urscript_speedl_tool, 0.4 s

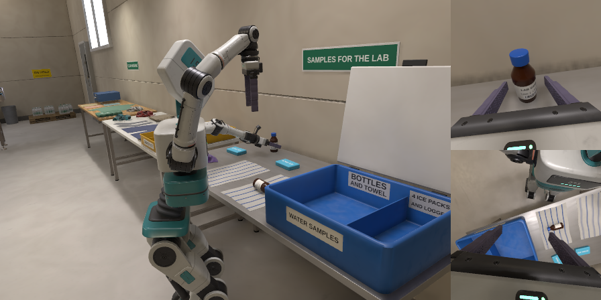R 89 194 1253, 0 100 0, -8 0 100, 128. L 304 640 2233, 77 42 47, 52 0 -85, 100. Base. Camera 687, -2 28 96, 100 7 0

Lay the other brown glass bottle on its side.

speedl(in_tool([0.000, 0.000, 0.000, 0.00, 0.00, 0.00]), a=5) # right
rq_move(0) # right
speedl(in_tool([0.000, 0.000, 0.000, 0.00, 0.00, 0.00]), a=5) # left
rq_move(86) # left
set_base([0.000, 0.000, 0.000])
